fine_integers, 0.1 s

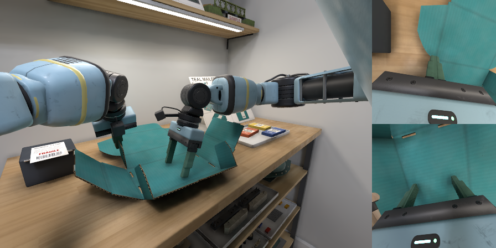R 517 -80 837, 6 31 -95, 99 -17 0, 83. L 690 16 881, 41 -18 -89, -19 -98 11, 0. Base. Camera 166 203 1086, 71 -65 -26, -68 -73 -1
51733,-7979,83715,-22289,-18741,-3649,8337,69021,1594,88142,29097,-2362,6580,0,0,0,0

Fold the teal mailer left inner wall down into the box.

51711,-8010,82440,-22351,-18795,-3593,8325,66943,1852,89550,29149,-2378,6373,0,-18,0,3
